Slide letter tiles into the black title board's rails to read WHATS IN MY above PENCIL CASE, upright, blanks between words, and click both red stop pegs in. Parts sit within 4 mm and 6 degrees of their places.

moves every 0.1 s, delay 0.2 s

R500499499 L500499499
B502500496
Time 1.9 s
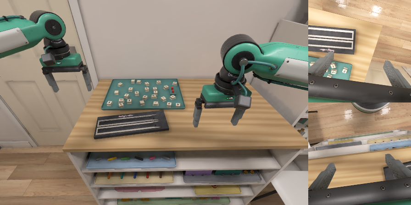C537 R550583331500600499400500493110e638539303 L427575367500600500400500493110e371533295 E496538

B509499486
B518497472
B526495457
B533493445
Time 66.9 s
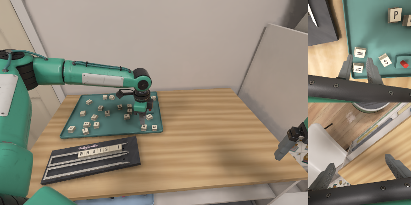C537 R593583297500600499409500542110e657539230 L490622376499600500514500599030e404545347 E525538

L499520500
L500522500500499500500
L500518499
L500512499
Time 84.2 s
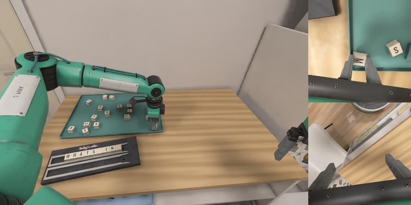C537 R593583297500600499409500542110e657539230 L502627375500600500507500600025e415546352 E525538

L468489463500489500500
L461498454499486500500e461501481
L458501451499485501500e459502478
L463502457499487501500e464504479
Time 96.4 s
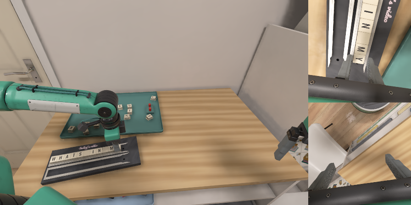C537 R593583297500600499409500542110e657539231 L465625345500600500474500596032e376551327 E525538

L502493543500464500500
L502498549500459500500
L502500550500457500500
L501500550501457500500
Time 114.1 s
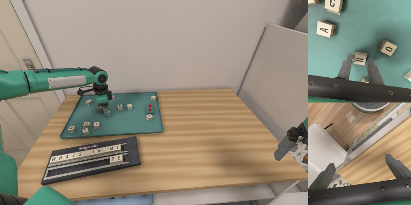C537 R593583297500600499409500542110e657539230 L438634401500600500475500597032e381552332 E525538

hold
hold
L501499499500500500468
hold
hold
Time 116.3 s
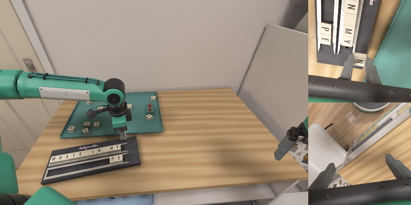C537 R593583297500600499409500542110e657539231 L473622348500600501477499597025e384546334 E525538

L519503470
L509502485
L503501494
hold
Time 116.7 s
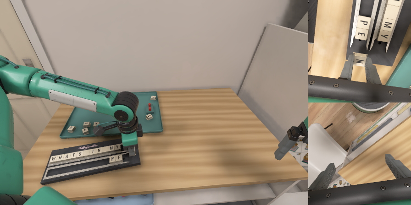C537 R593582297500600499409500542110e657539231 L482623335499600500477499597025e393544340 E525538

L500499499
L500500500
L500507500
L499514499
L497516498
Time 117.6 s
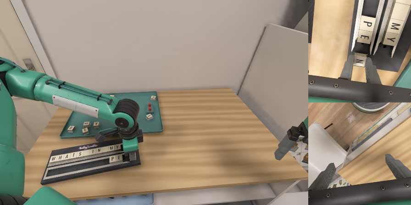C537 R593582297500600499409500542110e657539230 L480629334500600500477500597025e392548340 E525538

L477502494
L476501494
L479501494
L487500496
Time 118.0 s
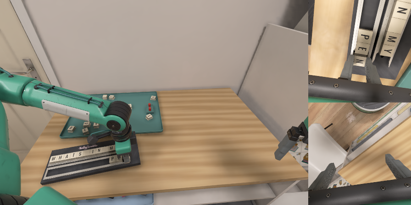C537 R593582297500600499409500542110e657539231 L473630333501600500477500597025e382550333 E525538

hold
L499500499
hold
L500500499500500500510
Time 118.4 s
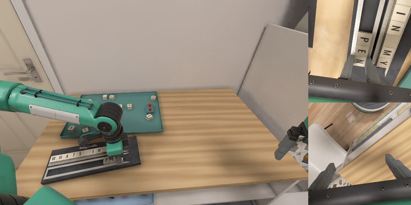C537 R593582297500600499409500542110e657539231 L469630332500600500477500597025e379551331 E525538

L500500499500500500507
L500498499
L500491499e500493500
L499484501500499500500
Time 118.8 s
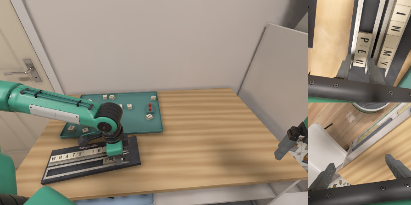C537 R593582297500600499409500542110e657539231 L469630332500600500477500597032e380551331 E525538

L492478507500493500500
L482476516500485500500
L468483530500473500500
L456493542500464500500
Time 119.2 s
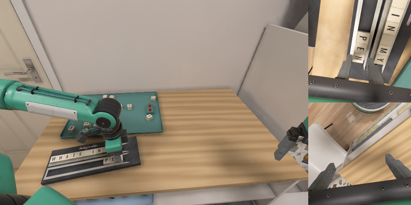C537 R593583297500600499409500542110e657539231 L467623334500600500471500596032e375550326 E525538

L450499548500459500500
L449499549501457500500
L449500549501457501500
L450501548500457501500
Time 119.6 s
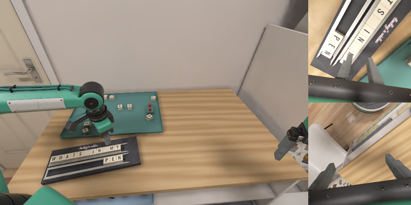C537 R593583297500600499409500542110e657539231 L449621351501600499428501569032e364556312 E525538

L450502549500457501500
L452502547501459501500
L462502536501468501500
L474503524501478500500
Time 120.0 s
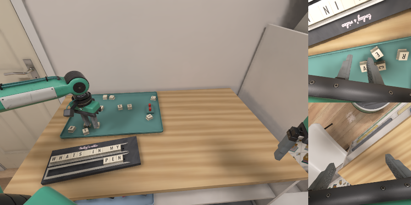C537 R593583297500600499409500542110e657539231 L428621371500600499401500515032e361558307 E525538

L488501512501489500500
hold
hold
L501499499
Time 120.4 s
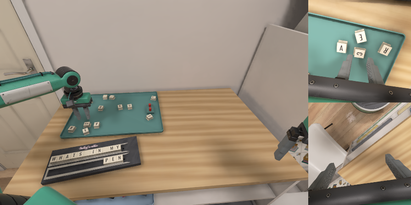C537 R593583297500600499409500542110e657539231 L419622380501600499401501487032e361558307 E525538

hold
hold
L500506499
L501513498
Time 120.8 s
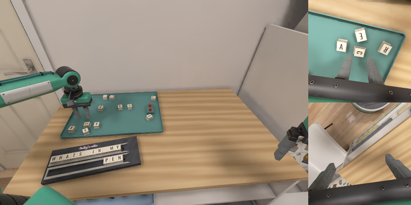C537 R593583297500600499409500542110e657539231 L419623380500600500401500487032e361558308 E525538

L501519498500500501500
L501522499
L500518499
L500512498
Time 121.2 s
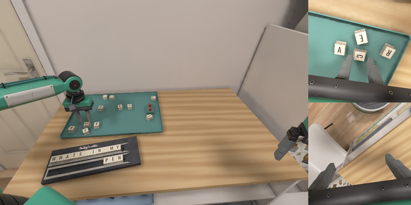C537 R593583297500600499409500542110e657539231 L419631380499600500401499487032e362558309 E525538

L500505499
hold
hold
hold
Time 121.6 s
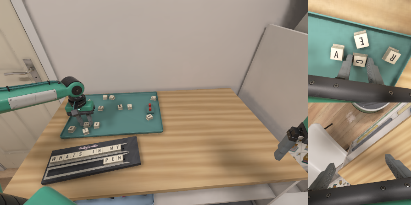C537 R593583297500600499409500542110e657539231 L419634380500600500401499487032e362559309 E525538

L500499498500500500468
hold
hold
hold
L500492499
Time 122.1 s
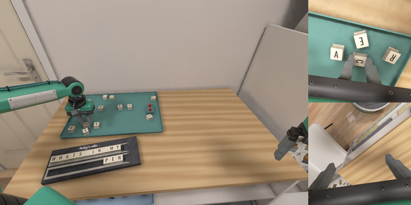C537 R593583297500600499409500542110e657539231 L419634380500600500401500487025e362559309 E525538

L500481499
L505473496500503500500
L513472489500509500500
L527477480500517500500
L541487470500526500500
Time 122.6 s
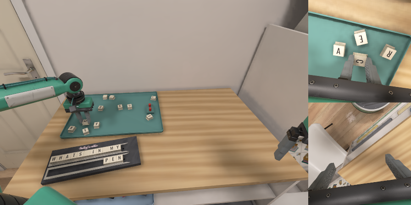C537 R593583297500600499409500542110e657539231 L421625378500600500400500493025e362558308 E525538

L550494463500533500500
L552498461500535500500
L552499461499535500500
L553500460499535500500e519490527
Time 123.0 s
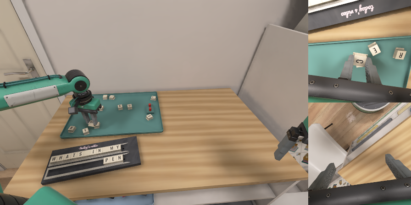C537 R593583297500600499409500542110e657539231 L437621367499600501404499529025e364557312 E525538

L553500461499535499500e526488532
L553500461500535499500e531488535
L553502461500535500500e537490539
L552503461500535500500e544490541
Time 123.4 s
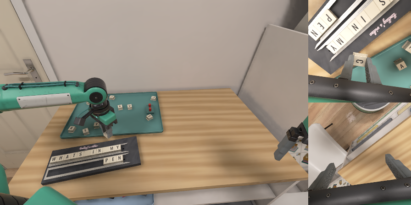C537 R593583297500600499409500542110e657539231 L459622351499600500430500572025e374553325 E525538

L545503466499530500500e541492536
L533503474499522499500e535495526
L519503484499513499500
L508500493500506499500
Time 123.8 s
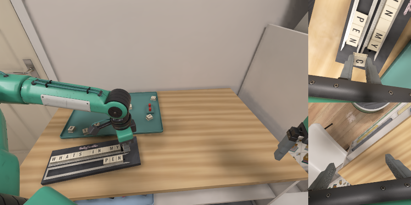C537 R593583297500600499409500542110e657539231 L478623337499600500470499595025e389550339 E525538

hold
hold
hold
hold
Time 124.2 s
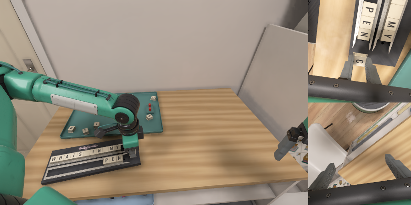C537 R593583297500600499409500542110e657539231 L482624334500600500478500598025e392550340 E525538

hold
L499500500
hold
hold
hold
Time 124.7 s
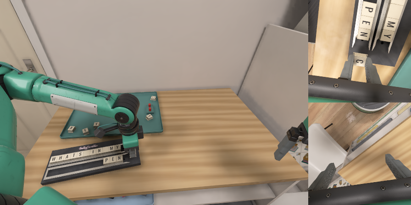C537 R593583297500600499409500542110e657539231 L482624335500600500478500598025e391550340 E525538

L500506499
L499513499
L497516499
L495513498
L492508498
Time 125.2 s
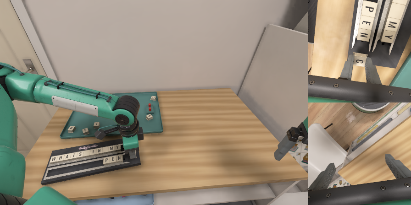C537 R593583297500600499409500542110e657539231 L481627335500600500478500597025e392552341 E525538

L488504496
L481502495
L477502494
L476501494
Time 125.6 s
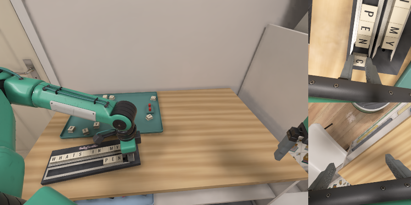C537 R593583297500600499409500542110e657539231 L478630334500600500478500598025e386553337 E525538

L478501495
L487500497
L495500498
hold
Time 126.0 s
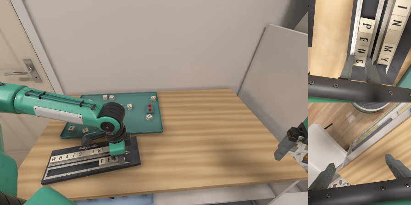C537 R593583297500600499409500542110e657539231 L469630332500600500478500597025e379555330 E525538

hold
L500499499
hold
hold
hold
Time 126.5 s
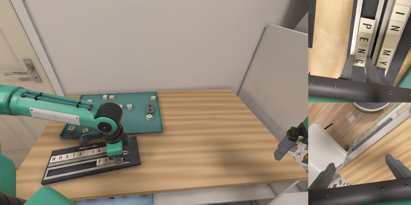C537 R593583297500600499409500542110e657539231 L469630332500600500478500597025e379555330 E525538

L500499499500500500510
L500499499500500500507
hold
L499494499
L499486500
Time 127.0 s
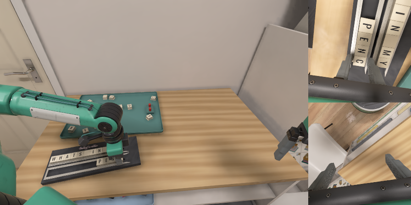C537 R593583297500600499409500542110e657539231 L469630332500600500478500597032e379555330 E525538

L495479507500501500500
L489476517500504500500
L477482533500508500500
L467491548500512500500
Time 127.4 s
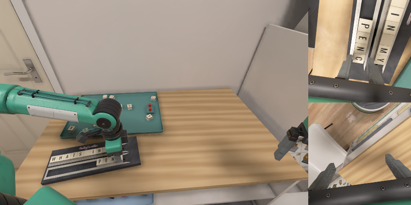C537 R593583297500600499409500542110e657539231 L467624334500600500479500598032e375554327 E525538

L461498556500514500500
L461499558501515500500
L462499557501514501500
L462499557501514501500
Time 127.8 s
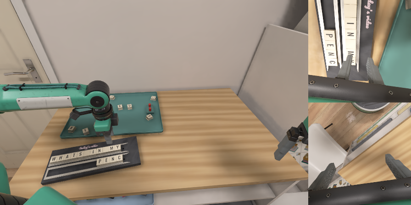C537 R593583297500600499409500542110e657539231 L454621354500600499496501600032e368556318 E525538

L461499558501515501500e503496502
L461499558501515500500
L461498559501515500500
L462499557501514501500
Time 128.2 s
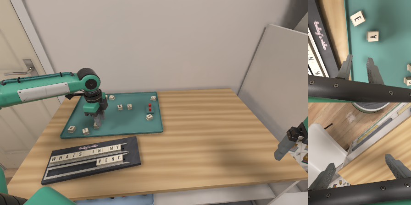C537 R593583297500600499409500542110e657539231 L438621378500600499517501598032e368555318 E525538

L462500557501514501500
L463501557501514501500
L462501558501515501500e525494526
L464502557501514501500
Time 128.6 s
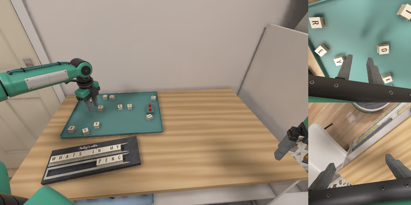C537 R593583297500600499409500542110e657539231 L421621402500600499537501593032e374554325 E525538

L471502547502512500500
L479503533502508500500
L489501516501504501500
L497499505
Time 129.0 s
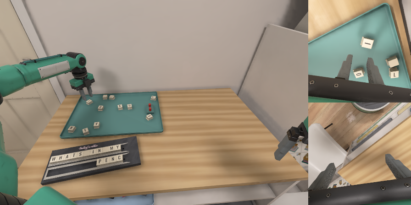C537 R593583297500600499409500542110e657539230 L407622423501600499554500584032e384554334 E525538

L501498500501501501500
hold
L501499499
L501504500
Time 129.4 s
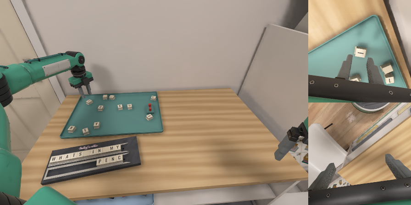C537 R593583297500600499409500542110e657539230 L405622426500600500556500583032e385554336 E525538

L501511500
L501518500
L501522500
L500519499
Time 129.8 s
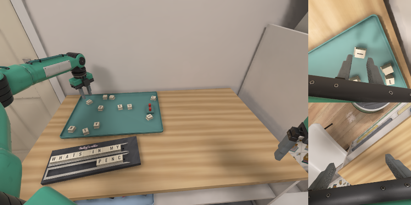C537 R593583297500600499409500542110e657539230 L405627426500600500556500583032e386556337 E525538

L500513499
L500506498
hold
hold
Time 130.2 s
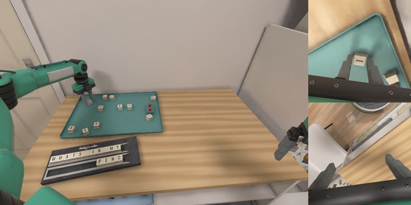C537 R593583297500600499409500542110e657539230 L405633426500600500556500583032e387558337 E525538

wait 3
L501497499
L501497498e504497503
hold
hold
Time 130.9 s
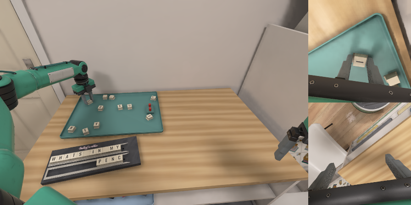C537 R593583297500600499409500542110e657539230 L405633426500600500556500583032e387558337 E525538

hold
L501499499500500500468
hold
hold
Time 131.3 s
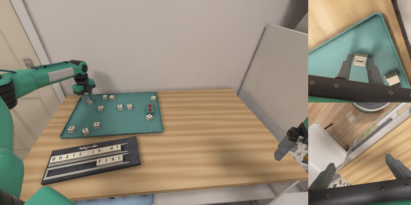C537 R593583297500600499409500542110e657539230 L405634426500600500556500583030e387557337 E525538

hold
L500494498
L500483498
L503473496500499500500
L509470488500497500500
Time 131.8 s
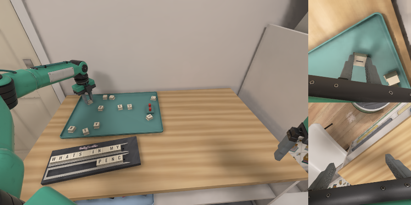C537 R593583297500600499409500542110e657539230 L405632426500600500556500583025e387557337 E525538

L518475476500494500500
L529483463500491500500
L538491453500488500500e480497481
L542497449500487500500e484497484
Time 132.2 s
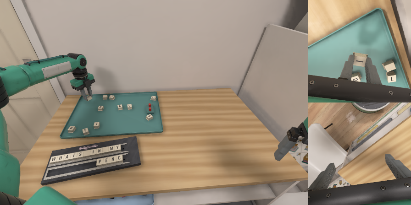C537 R593583297500600499409500542110e657539230 L410622420500600500551500586025e380554331 E525538

L543499448499487499500
L543500447499487499500
L542499448499487500500
L542500448499487500500
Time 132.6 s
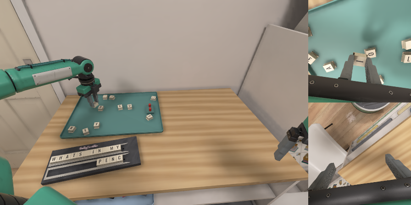C537 R593583297500600499409500542110e657539230 L428621400500600501534499594025e373554324 E525538

L542500448499487499500
L542500448499488499500e503497503
L543500447499487499500e508494508
L543500448500487500500
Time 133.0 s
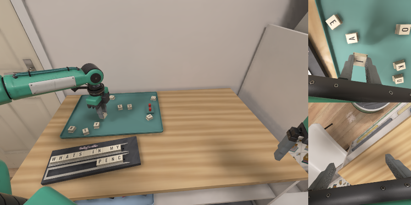C537 R593583297500600499409500542110e657539231 L445621379500600501516499599025e372554323 E525538

L542500448500487500500
L542501448499487500500
L542502448499487499500
L543503448499487499500e530493527
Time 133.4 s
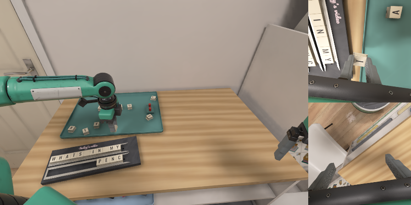C537 R593583297500600499409500542110e657539231 L462621358499600501498499600025e377552328 E525538

L539503452499489499500e533492527
L529504463499492500500
L518503477499494500500
L508502489
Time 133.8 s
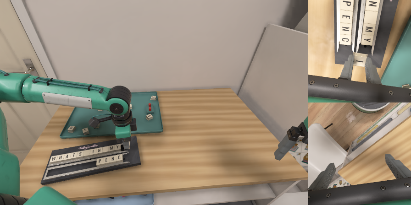C537 R593582297500600499409500542110e657539231 L480622337499600501480499598025e389549339 E525538

L502500496
hold
hold
hold
